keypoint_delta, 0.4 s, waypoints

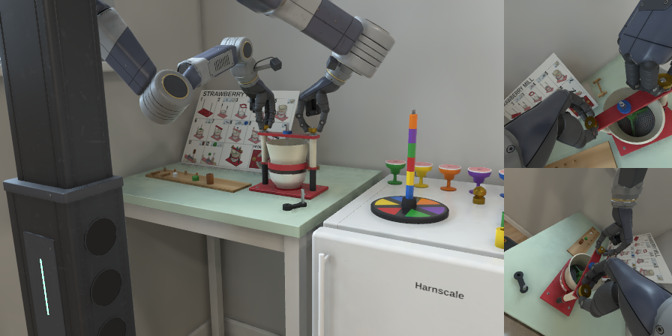R 161 179 1240, 1 100 0, -87 1 50, 20, tips 14 29 124, 24 64 125, 6 64 126, -10 40 64, -21 39 58. L 30 179 1324, 0 100 -1, -50 -1 -86, 18, tips 16 -30 124, 24 -63 126, 6 -63 125, -10 -40 63, -21 -39 57. Base. Camera 1218, -1 23 97, 100 3 0

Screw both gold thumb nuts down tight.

R500499500470501497527500506t503516495i499492498m500490496r500500496l501500496 L499500501498500528505499473t501482494i499508497m500506497r500500496l501500497 B501500500
